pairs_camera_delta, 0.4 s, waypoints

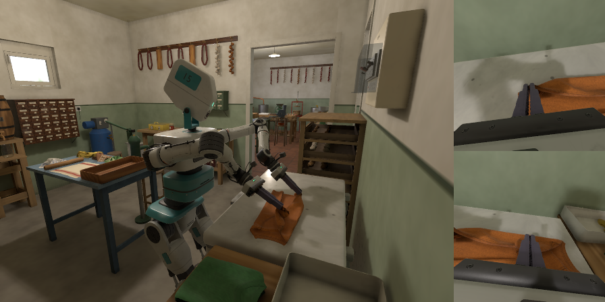R 227 236 963, 75 55 -37, -54 17 -83, 3. L 374 211 1161, 68 72 -15, -43 22 -88, 5. Base. Camera 1388, -1 -97 -24

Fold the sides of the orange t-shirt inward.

R: position x=+46 y=-23 z=-29 rotation rx=+1.6 ry=-10.6 rz=+3.0 grip=-3 | L: position x=+23 y=-11 z=-14 rotation rx=+3.6 ry=-1.9 rz=+7.9 grip=+2
